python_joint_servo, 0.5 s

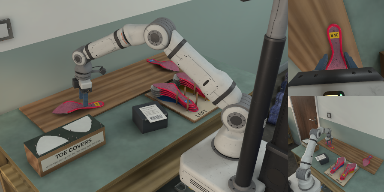R joints -23 47 73 0 55 -49, 683 264 56, 8 4 -100, -95 32 -6, 52. Torso joints 429. Base. Camera -419 921 833, 63 -59 -51, -68 -73 1
arm.servo_j([-0.400, 0.812, 1.273, 0.004, 0.968, -0.851])
arm.gripper.move(0.052)
torso.move(0.429)
base.move(0.000, 0.000, 0.000)

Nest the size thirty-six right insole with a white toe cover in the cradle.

arm.servo_j([-0.487, 1.003, 0.862, -0.121, 1.345, -0.590])
arm.gripper.move(0.094)
